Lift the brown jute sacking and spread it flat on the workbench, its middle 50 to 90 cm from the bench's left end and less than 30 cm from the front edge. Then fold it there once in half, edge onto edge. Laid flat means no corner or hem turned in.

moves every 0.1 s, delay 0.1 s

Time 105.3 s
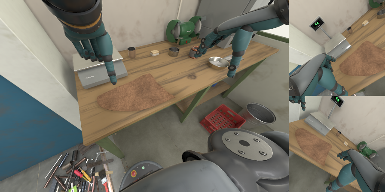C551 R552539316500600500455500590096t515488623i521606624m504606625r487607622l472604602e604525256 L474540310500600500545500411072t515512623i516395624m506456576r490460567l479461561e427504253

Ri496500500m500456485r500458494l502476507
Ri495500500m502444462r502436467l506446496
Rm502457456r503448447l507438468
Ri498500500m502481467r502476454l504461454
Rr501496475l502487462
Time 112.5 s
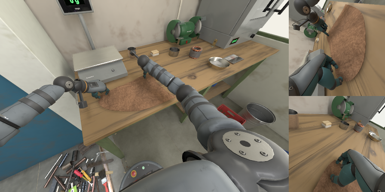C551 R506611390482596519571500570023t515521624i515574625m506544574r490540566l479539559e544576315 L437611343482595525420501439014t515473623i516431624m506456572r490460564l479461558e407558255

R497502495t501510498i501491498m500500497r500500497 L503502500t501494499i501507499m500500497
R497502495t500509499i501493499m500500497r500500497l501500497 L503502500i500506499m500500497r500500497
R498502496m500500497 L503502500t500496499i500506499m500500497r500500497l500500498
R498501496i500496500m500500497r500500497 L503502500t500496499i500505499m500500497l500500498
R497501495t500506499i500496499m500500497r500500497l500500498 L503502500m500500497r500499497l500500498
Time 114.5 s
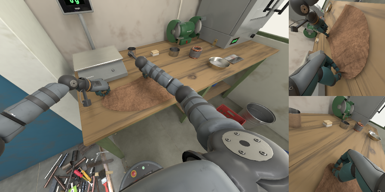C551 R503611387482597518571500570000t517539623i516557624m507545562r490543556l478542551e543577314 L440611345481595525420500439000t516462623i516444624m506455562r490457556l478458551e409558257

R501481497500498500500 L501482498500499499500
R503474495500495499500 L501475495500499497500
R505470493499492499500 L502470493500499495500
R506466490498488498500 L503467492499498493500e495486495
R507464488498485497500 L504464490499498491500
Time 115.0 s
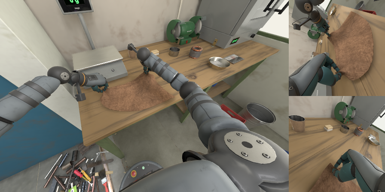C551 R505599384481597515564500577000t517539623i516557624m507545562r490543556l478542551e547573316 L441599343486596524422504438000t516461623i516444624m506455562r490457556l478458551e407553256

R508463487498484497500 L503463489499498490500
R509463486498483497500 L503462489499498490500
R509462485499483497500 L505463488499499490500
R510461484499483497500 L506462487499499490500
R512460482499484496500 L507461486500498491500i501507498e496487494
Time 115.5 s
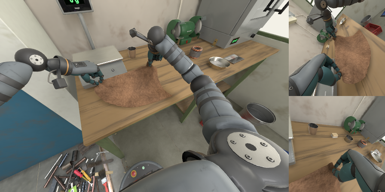C551 R510578377484598507537499593000t517539623i516557624m507545562r490543556l478542551e556565317 L444578337504597522426517435000t515461623i516444624m506455562r490457556l478458551e403547251

R514459480500485496500 L510460484501498492500e495486491
R516458478501486496500e518475498 L512459481501498492500e495487490
R518457476501486496500e523468495 L514458479501498492500t501493498e496487491
R519457475501486496500e524466492 L516457479502498492500e497487492
R520459476501487496500e523468490 L518460479502499493500e499487494
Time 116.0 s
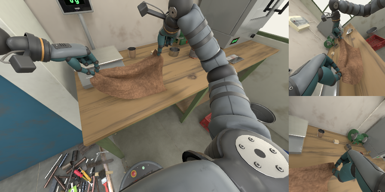C551 R519555366490599504509496600000t517539623i516557624m507545562r490543556l478542551e566553315 L451555328518595524432530433000t515461623i516444624m506455562r490457556l478458551e400539245

R525465477501489496500e524473486 L523466480502500494500e500488495
R531473478501491496500e528480481 L528474481502500495500e501489497
R538483480501494497500e530489478 L536483481502500496500i501508498e503489501
R544490483501496497500 L544490483501501497500e506489506
R547496487501497498500 L548497486501502498500t501493498e510489512
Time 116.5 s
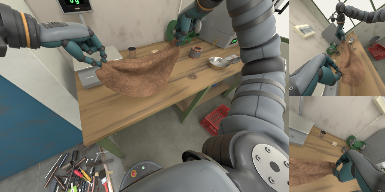C551 R537540354497600506491494599000t517539623i516557624m507545562r490543556l478542551e582540306 L468540318527592528436539434000t515461623i516444625m506455562r490457556l478458551e400532243

R548500492501499498500 L549502490501503498500t501492498i501508497e514489516
R548503498501500498500 L549505495501503498500i501509497
R547505503 L549508500501502499500t501491497
R547507507501500500500 L549511504501502499500
R544510510 L546514507501502499500
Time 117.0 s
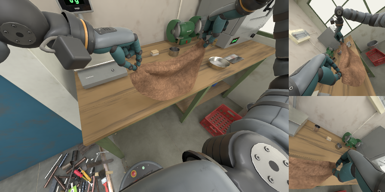C551 R564541353499600507489493599000t517539623i516557624m507545562r490543556l478542551e595543292 L496542316530591528433541438000t515461623i516444625m506455562r490457556l478458551e408525252

R536514512502501499500 L538518509e526497523
R527520514503502499500 L529524510501500499500
R517526515503504500500 L518531511501499499500
R508530517503505500500 L511536513501498499500
R501532519504505500500 L505536515501497499500
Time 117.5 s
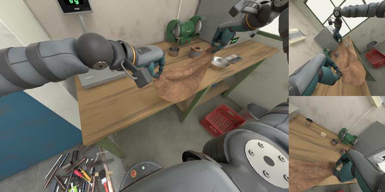C551 R580553362499599511493489599000t517539623i516557624m507545562r490543556l478542551e601545282 L513556323531591529434542438000t515461623i516444625m506455562r490457556l478458551e420526264

R497532520506505500500 L500535517501496499500
R493531521508506501500 L495532519501496499500
R489531523509506501500 L492530520502496499500
R487531524510506501500 L489528521502496498500e503521505
R485530525510506501500 L488527521502495498500
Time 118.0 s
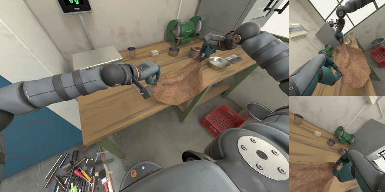C551 R577571375500597523504477597000t516539623i516557624m507545562r490543556l478542551e602545280 L512575334531590532439545435000t515461623i516444625m506455562r490457556l478458551e423539269

R485530525510506500500 L488525521503495498500
R485530525510506500500 L488525522503496498500
R485528525510506500500 L487524523502496498500
R485525525509507500500 L487522522501497498500
R485522524508506500500 L487519522501499498500
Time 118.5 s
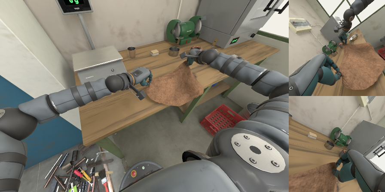C551 R569588391503592540515460590000t516539622i516557624m507545562r490543556l478542551e598548289 L505589347531587538446549432000t515461623i516444625m506455562r490457556l478458551e424552270

R485521523507506499500 L487517522501500497500
R486519523506506499500 L487514522501501497500
R486517523506506500500 L486513522501501497500e528472513
R486517523506506500500 L484511524502500497500e534482513
R485518522505505499500 L486512521501501497500e532502512
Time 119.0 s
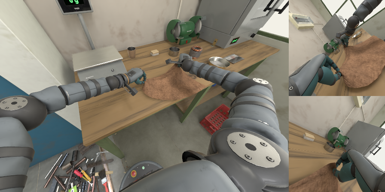C551 R561600405509586550525450583000t515539622i516557624m507545562r490543556l478542551e586557302 L498599361536585539448553433000t515461623i516444625m506455562r490457556l478458551e432546274

R486516520505505499500e469514519 L487510520501501497500
R488513517504504499500e470512517 L489511515500501497500
R492508512503503499500e476509512 L493507510501501498500
R495505506502502499500 L495504505
R498501501
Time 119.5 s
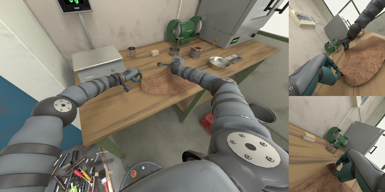C551 R555607415514582555530444577000t515539622i516557624m507545562r490543556l478542551e571564311 L492604371541582539449556435000t515461623i516444625m506455562r490457556l478458551e447553278

R499500498501500500500
R500499498 L499499497
hold
hold
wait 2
L500499496
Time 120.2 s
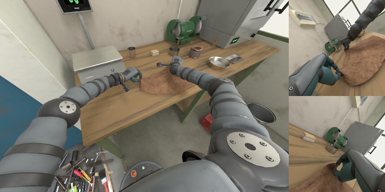C551 R555608416514582556530443576000t515539622i516557624m507545562r490543556l478542551e570564311 L492604371541582539449556434000t515461623i516443625m506455562r490457556l478458551e448553278

L500499495
hold
hold
hold
hold
Le500505499
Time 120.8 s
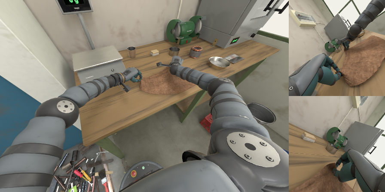C551 R555608416514582556530443576000t515539622i516557624m507545562r490543556l478542551e570564311 L492604371541582539449556434000t515461623i516443625m506455562r490457556l478458551e447553278

R499497498 L499498496t501493498i501509497m500501501r500500501
L499498496t501498500i501504499m500500502r500501504l501501503
R500496499t501504499i501495499m500500501 L500497497t501507501i500495500m500501506r500502509l501502507
R500496499t500498500i500501500m500499505r500499502l500499501 L500497497t500511501i499491500m500501507r500501506l501502505
R500494498t500490502i499507501m500499509r500498505l501499504 L499496496t500509500i499493500e498503500
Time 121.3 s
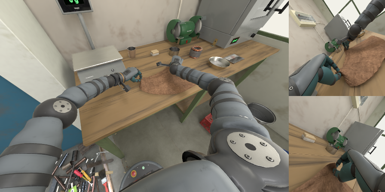C551 R555607416514582556530443576000t515539622i516557624m507545563r490543556l478542551e571564311 L492604371541582539450556434000t515462624i516443625m506455565r490459560l479459554e446553278

R500492497t500484502i499513501m500499506r500498509l501498505 L498494496t500510500i499491500r500500502l500500502e496501499
R499488496500500500500t500489501i499508501 L496491494t500504500i499497500m500500502e492496498
R496483494499500501500t500490501i499509501m500500502 L493485491499500501500t500508500i499492500m500500502r500500502l500500502e486488497
R491479489497499502500t500497500i500503500r500500502l500500502 L488481487498499502500t500504500i500496500m500500502r500500502
R485479482494497503500t500494500i500506500m500500502 L483478481497499503500t500506500i500494500m500500502r500501501
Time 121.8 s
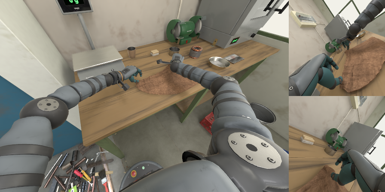C551 R554602415514582555530444577016t515525624i515568625m507543570r490540565l479540556e573562310 L490599369540583539449555434015t515474624i515432625m507456571r490459565l479460558e440550277

R479481476491496505500m500500502l500500502 L477475476495498505500m500500502
R472484471489496507500m500500503l500500502 L473475473494498508500
R468486468487496508500 L471476471493498509500m500500501e489453482
R467487467486495508500 L470476470492498509500e493455479
R467488467487496508500l501499501 L470477469492498509500e497459479
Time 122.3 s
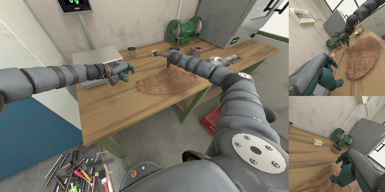C551 R541593401501592540530462587024t515520624i515574625m507543574r490540566l478540559e578556308 L477587357529590532446543428024t515480624i515426625m507456574r490460566l479460559e428527268

R467491469488498508500 L472479470492498508500e498465478
R467494472489502507500 L475481471494499507500e497472478
R468499474491507506500 L478483472495500505500e495479479
R468503477494511505500 L481485473496501503500
R469505479497514504500 L484487474
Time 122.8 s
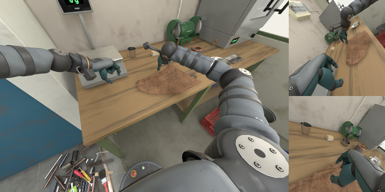C551 R523589384488597520535486593025t515519624i515574625m507543575r490540566l479539560e574554311 L463575341516596522444527422024t515480624i515426625m507456574r490460566l479460559e424508255

R470507480498515504500e471503513 L485489475499502501500
R470507480498516504500e469503512 L485489474499502501500
R470507480498516504500e466505511 L486488474498502501500e488495478
R470508480498516504500e465507509 L486488474e485499478
R472507481498515504500e466506507 L487489476499501501500e486500479
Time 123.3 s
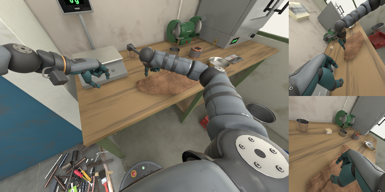C551 R506593373485597519561494579025t515519624i515574625m507543575r490540566l479539560e559556318 L454569327514597518441523423024t515480624i515426625m507456574r490460566l479460559e418502241

R474506483499513504500 L488491479499501501500e489501481
R481505487499510503500 L491493483499501501500e492502486
R487503491499507502500 L494495488e494502492
R493501495500504501500 L497497493
hold
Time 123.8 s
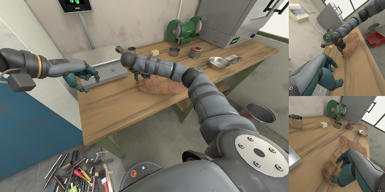C551 R494596366484597520577500563025t515519624i515574625m507543575r490540566l479539560e545559320 L449564317513598517439521423024t515480624i515426625m507456574r490460566l479460559e412502231

L500499499
hold
hold
R500499498
L500500499
L500500500
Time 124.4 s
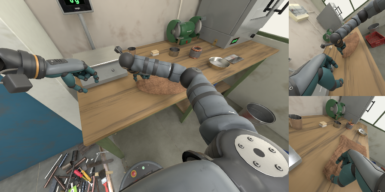C551 R493597365484597520578500563025t515519624i515574625m507543575r490540566l479539560e545559320 L448564317513598517439521423024t515480624i515426625m507456574r490460566l479460559e412502230

L501500501
L501500500
hold
hold
R501507499
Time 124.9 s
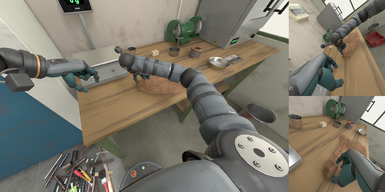C551 R493597365484597520578500563025t515519624i515574625m507543575r490540566l479539560e545559320 L449564317513598517439521423024t515480624i515426625m507456574r490460566l479460559e412502231

R503515499500501500500
R504522500
R504526500500501500500
R503523499
R501516498t500501500
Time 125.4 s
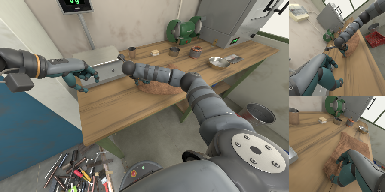C551 R495607366484597520579500561025t515519624i515574625m507543575r490540566l479539560e546563319 L448564317513598517439521423024t515480624i515426625m507456574r490460566l479460559e412502231

R500510499
R500507499t500503500i500498500
R501504500t500503500i500497500m500500499
R502503500t501507499i501493499m500500497r500500498l500501498
R502503501t501512498i501489498r500500497l501500497
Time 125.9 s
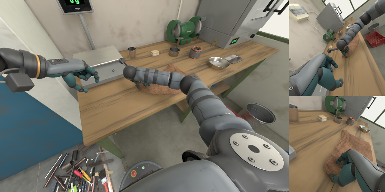C551 R495611367484596521579500561022t515521624i515573625m507543574r490540566l479539560e546566319 L448564317513598517439521423024t515480624i515426625m507456574r490460566l479460559e412502231

R502503501i501489498m500500497
R503502500t500508499m500500497r500500497l501500497
R503502500t499506499i500494499m500500497r500500497
R503502500m500500497l500500498
R503501500t499504499i500496499m500500497r500500497l500500498
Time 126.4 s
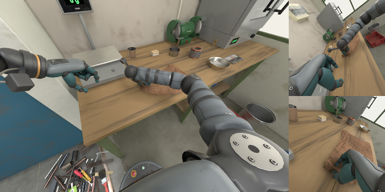C551 R497611368484596521579500561003t516534622i516560623m507543569r490540561l479539555e547566318 L448564317513598517439521423024t515480624i515426625m507456574r490460566l479460559e412502231

R503501501t500504500i500496500m500500497l500500498
R504501501m500500497r500501497l500501498
Rt500504500i500497500m500500497l500501498
R503502500t500505499i501496499m500501498r500501498
Rt500506498i501495499r500501498l500501498
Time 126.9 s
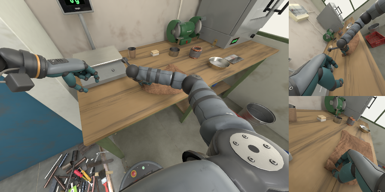C551 R498611368484597521579500561000t517536623i516557623m507543564r490540558l479540552e548566318 L448564317513598517439521423024t515480624i515426625m507456574r490460566l479460559e412502231

Rm500501499r500501499
Rr500501499l500501499
Rr500502499
hold
Rt499506499
Rr499501500
R501501499i500496499
R501499499t499507498i501495499
R502496500
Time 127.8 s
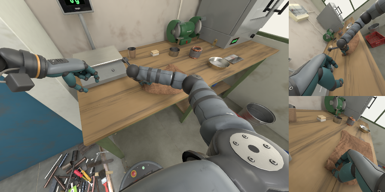C551 R498611369484597521579500561000t517537623i516557624m507544563r490543556l478542551e548566318 L448564317513598517439521423024t515480624i515426625m507456574r490460566l479460559e412502231

R503490501t499507498i501494498
R505484502500498500500
R510477506500495499500t499507498e510485502
R516472511500492498500i501493498
R521470515499488497500
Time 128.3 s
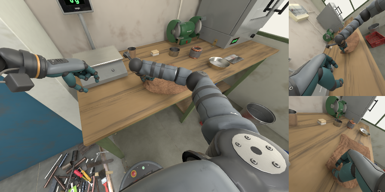C551 R502603371484597519576499565000t517538623i516557624m507544563r490543556l478542551e551562319 L449564317513598517439521423024t515480624i515426625m507456574r490460566l479460559e412502231

R525470519500486496500
R528473521501485496500t499507498
R529479522502485495500
R530485522503485494500
R531490523505486493500t499508498i501492498
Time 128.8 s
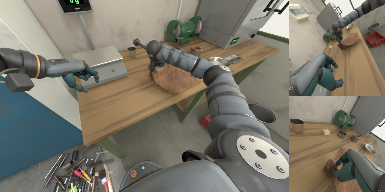C551 R517590383488598517555493583000t517538623i516557624m507544563r490543556l478542551e564554317 L448564317513598517439521423024t515480624i515426625m507456574r490460566l479460559e412502231

R531497522507489493500
R530503521508492493500e515498493
R530510521509496492500t499508497i502490497e510501495
R528515520509499492500t499509497
R527519519509500492500
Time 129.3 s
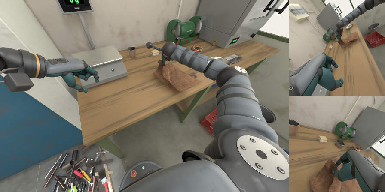C551 R534591397498596528539475589000t518539624i516557625m507544563r490543556l478542551e573553312 L448564317513598517439521423024t515480624i515426625m507456574r490460566l479460559e412502231

R526519518510501493500
R523519516509501494500
R520519514508501495500
R517518512507501496500
R515517509506500496500
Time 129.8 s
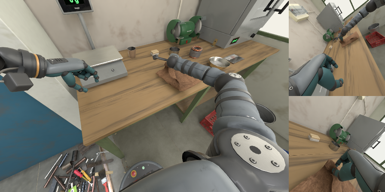C551 R548602407510590543536457583000t518539623i516557625m507544563r490543556l478542551e574558311 L448564317513598517439521423024t515480624i515426625m507456574r490460566l479460559e412502230

R511513507505500497500
R508508504
R504502502502501499500t498505498i501492497m500500502r500499502l500499501
Rt498499500i500499499m499499507r500499503l501498506
R500497499t497489501i499508500r500498508l501498505
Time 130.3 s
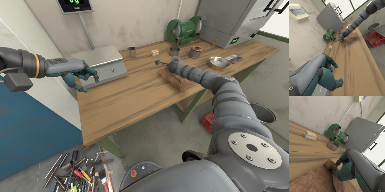C551 R553607411513586548535450579000t518539623i516557625m507544564r490543557l478541551e573562311 L448564317513598517439521423024t515480624i515426625m507456574r490460566l479460559e412502230

R500496498t497493501i499504500m499500509r500498507l501499507
R500496498t497488501i498509500
R499496498t499496500i499503500m500500503r500499503l500499502
Rt500492500i500507500m500500501l500500501
R500498499t500492500i500508500
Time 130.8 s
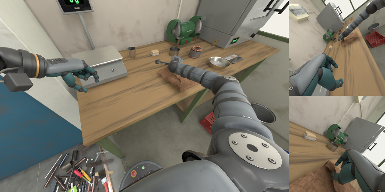C551 R553605411514586548535450579012t515528624i515565625m506544574r490540565l478539559e573562311 L448564317513598517439521423024t515480624i515426625m507456574r490460566l479460559e412502230

hold
Rt500495500
Rt500496500
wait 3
R499496498t501497500i500501500
R499491497t501494500i500503500
